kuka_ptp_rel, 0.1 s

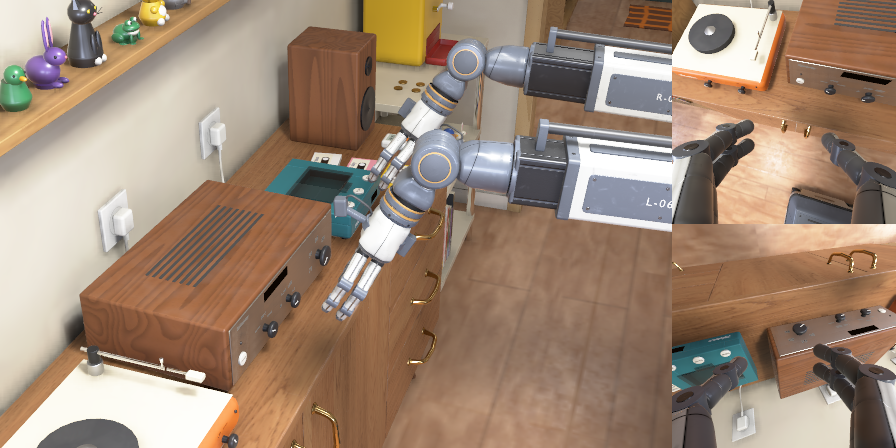R joints -5 93 79 12 -63 -83, 664 -69 942, 48 23 -85, 1 96 27, 72, tips 0 -49 146, 12 40 147, -12 40 147. L joints 11 94 43 -6 -64 89, 619 304 942, 47 19 -86, 18 -98 -11, 73, tips 0 50 146, 12 -40 147, -12 -40 147. Torso joints 610. Camera 249 1376 1718, 29 -81 -50, -94 -33 0

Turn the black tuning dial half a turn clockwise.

R: PTP_REL {A1 -0.26, A2 -2.01, A3 -9.3, A4 1.79, A5 5.42, A6 0.19}
R: GRIP(58.0)
R: SET_thumb({thumb_x 0.0, thumb_y 2.5, thumb_z 0.0})
R: SET_index({index_x 0.0, index_y 2.7, index_z 0.1})
R: SET_middle({middle_x 0.0, middle_y 2.7, middle_z 0.1})
L: PTP_REL {A1 -0.78, A2 -2.73, A3 -6.2, A4 -1.14, A5 6.25, A6 3.18}
L: GRIP(54.9)
L: SET_thumb({thumb_x 0.0, thumb_y -2.4, thumb_z 0.0})
L: SET_index({index_x 0.0, index_y 3.2, index_z 0.0})
L: SET_middle({middle_x 0.0, middle_y 3.2, middle_z 0.0})
